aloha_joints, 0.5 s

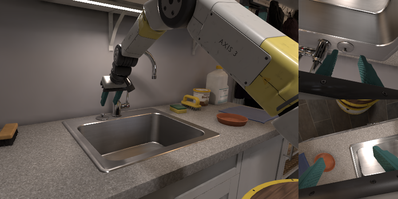R joints -5 1 -2 81 -9 98 1, 466 -214 568, 0 0 -100, 0 100 0, 110. L joints -4 46 -2 70 -15 27 10, 885 134 281, 62 -2 -78, 3 100 0, 48. Camera 83 489 484, 79 -57 -21, -58 -82 3
[-0.076, 0.803, -0.033, 1.217, -0.269, 0.463, 0.172, 0.43, -0.083, 0.011, -0.037, 1.418, -0.162, 1.715, 0.023, 1.00]

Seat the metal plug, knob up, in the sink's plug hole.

[-0.072, 1.019, -0.045, 0.976, -0.272, 0.356, 0.180, 0.43, -0.083, 0.011, -0.037, 1.419, -0.161, 1.716, 0.023, 1.00]
